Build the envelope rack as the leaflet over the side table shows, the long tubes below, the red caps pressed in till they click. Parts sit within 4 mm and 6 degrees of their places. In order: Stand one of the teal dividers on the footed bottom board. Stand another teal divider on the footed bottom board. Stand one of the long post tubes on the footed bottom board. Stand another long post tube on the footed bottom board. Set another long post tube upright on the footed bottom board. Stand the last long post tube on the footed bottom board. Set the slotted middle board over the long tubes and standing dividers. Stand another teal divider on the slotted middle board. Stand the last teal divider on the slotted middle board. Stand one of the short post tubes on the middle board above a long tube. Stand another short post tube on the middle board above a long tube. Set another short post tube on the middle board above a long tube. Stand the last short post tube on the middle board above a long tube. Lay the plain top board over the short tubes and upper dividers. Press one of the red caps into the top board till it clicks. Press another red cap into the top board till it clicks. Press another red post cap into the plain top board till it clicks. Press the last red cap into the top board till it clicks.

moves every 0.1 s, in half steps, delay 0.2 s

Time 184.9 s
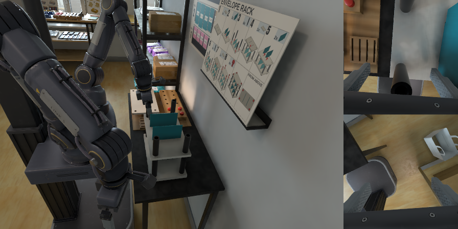C536 R474636323500600500486500401110e419532355 L484645451517598504521500402110e438538498

R497500522500498500500
R495500544500496500500
R492500572500494500500
R489502596503492501500 L498496501
R488502607503490501500e467502515 L498478501
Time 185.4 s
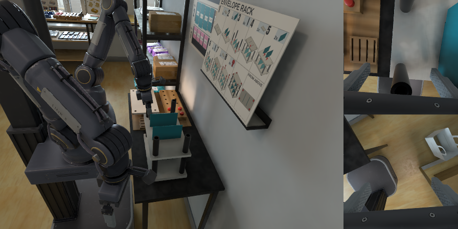C536 R474636329500600500488500401110e415532357 L484645451517598504521500402110e438538498

R489502611502490499500 L498456501
R487504616502490499500 L496430501
R489504615502490499500 L497416503
R488504613503490501500 L495424510
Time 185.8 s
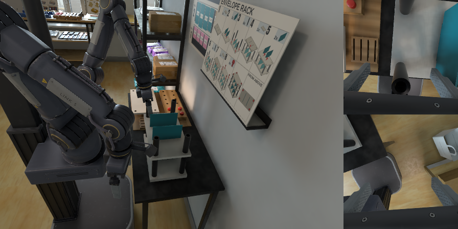C536 R472637352500600501495501400110e408533358 L484638451517598504521500402110e432536499

R489504615504490501500 L491444524500502500500
R488504613504490501500 L484470543499504503500
R490502612504490501500 L477490564
R490502612504490501500 L472500583497504505500
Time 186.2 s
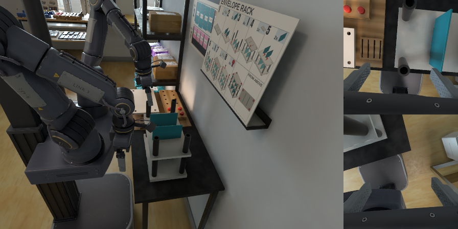C536 R470638376499600501502501400110e412533354 L483624454517598503519500402110e420534503

R489504617504490499500 L467502593497506505500
R490504619504490501500 L467510593497506505500
R489502617504490501500 L469522586
R489504617504488501500 L471536585499504503500
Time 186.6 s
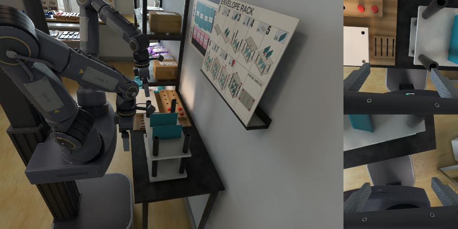C536 R468639400499600502510502400110e434534348 L477624472514599501516498401110e404534504

R489504617503488501500 L468544590499506504500
R489504615503490501500 L465548593497506505500
R489504615504490499500e596530591 L465550593497506505500
R488504613504490499500 L465552593499506504500
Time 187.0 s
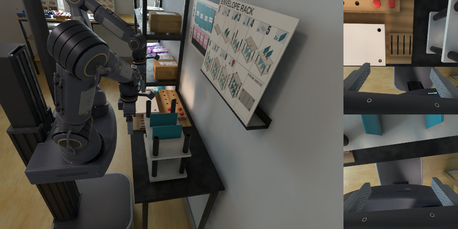C536 R466640421498600503517504401110e458538354 L472631488512599499513497401110e398534503

R489504615503490501500 L465552593499506504500
R488504613503490501500 L465552593499506504500
R489504611502490499500 L467550593499506504500
R490510606504490499500e526538599 L466548591499506504500
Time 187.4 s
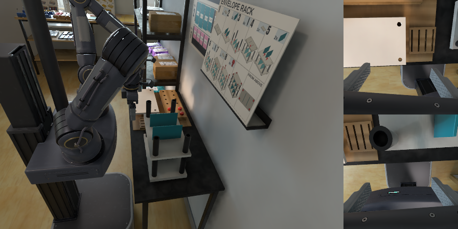C536 R464641446498600504524505403110e476544375 L465642508508600496509495401110e400534503

R488520607504490501500 L466550591499506504500
R489532602503490501500 L468550590499506504500
R490542600502490499500 L466550591499506504500
R489554596504492499500 L464550591497506503500
